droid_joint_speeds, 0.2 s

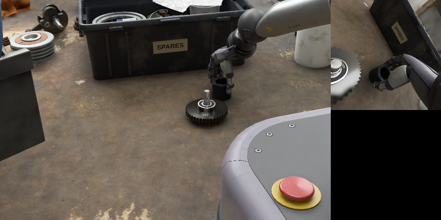R joints 82 4 56 36 94 30 -148, 686 -14 34, 0 0 -100, 98 20 0, 54, tips 13 8 105, 18 73 106, 4 76 105, -10 77 102. Torso joints 9. Camera -249 353 561, 84 -20 -51, -26 -97 -4

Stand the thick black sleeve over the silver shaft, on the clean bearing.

[0.00, 0.00, 0.00, 0.00, 0.00, 0.00, 0.00, 0.22, 0.000, -0.034, -0.003, -0.002, 0.017, 0.002, 0.000, 0.006, 0.000, 0.000, 0.000, 0.000, 0.000]
